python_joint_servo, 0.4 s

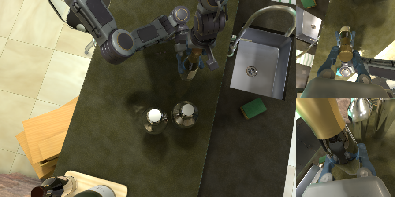R joints 73 -15 54 97 -33 111 -86, 334 95 138, 94 1 -35, 1 -100 0, 58. L joints 135 20 67 114 67 -36 167, 329 94 277, -1 -1 -100, -26 -96 1, 32. Torso joints 786. Base. Camera 615 -120 1053, -22 4 -97, 25 97 -1
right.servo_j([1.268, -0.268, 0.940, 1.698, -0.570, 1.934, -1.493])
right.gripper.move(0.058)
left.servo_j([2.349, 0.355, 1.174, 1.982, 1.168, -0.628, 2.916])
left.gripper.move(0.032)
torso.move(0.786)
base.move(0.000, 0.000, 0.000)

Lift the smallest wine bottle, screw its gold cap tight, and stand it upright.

right.servo_j([1.273, -0.264, 0.939, 1.707, -0.570, 1.929, -1.494])
right.gripper.move(0.049)
left.servo_j([2.367, 0.347, 1.146, 1.979, 1.141, -0.639, 2.689])
left.gripper.move(0.000)
